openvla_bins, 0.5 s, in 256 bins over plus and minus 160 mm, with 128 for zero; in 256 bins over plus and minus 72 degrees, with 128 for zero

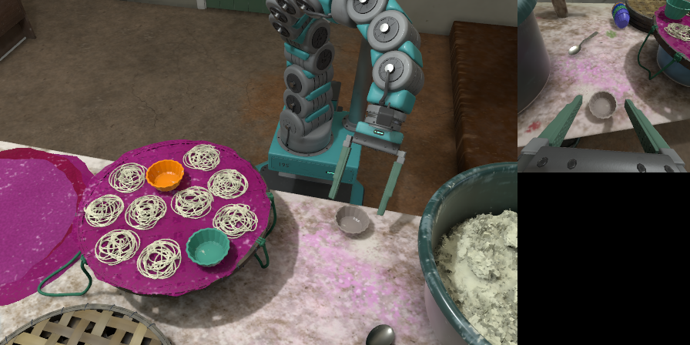R 181 51 813, -29 95 11, -90 -31 32, 80. Camera 703, -2 -68 -74

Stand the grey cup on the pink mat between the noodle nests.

128 129 130 132 129 126 254
